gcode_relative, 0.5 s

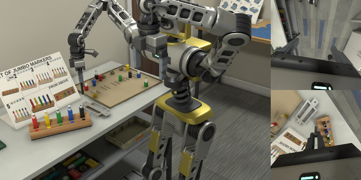R 322 -366 230, 0 -1 -100, 38 93 -1, 11. L 389 259 517, 0 0 -100, 0 100 0, 110. Base. Camera 971 969 935, -52 -71 -47, -79 61 -4

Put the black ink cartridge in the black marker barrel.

T1 G91 G1 X32.0 Y33.6 Z-14.9 A0.0 B0.1 C5.0 S0.5
